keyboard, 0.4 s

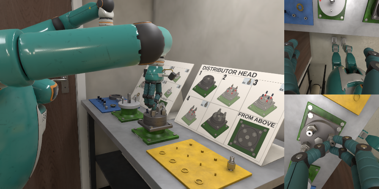R 45 224 759, -4 100 -8, -54 -9 -84, 0, tips 0 -10 145, 12 10 147, -12 2 144. L -155 81 942, 0 100 0, 49 0 -87, 126, tips 0 75 145, 12 -74 147, -12 -74 147. Base. Camera 355, 1 23 97, 100 -2 0

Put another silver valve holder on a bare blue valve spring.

R> d4 r1 w2 i3 e48 l4 index 0 -3 -2 middle 0 -2 -1
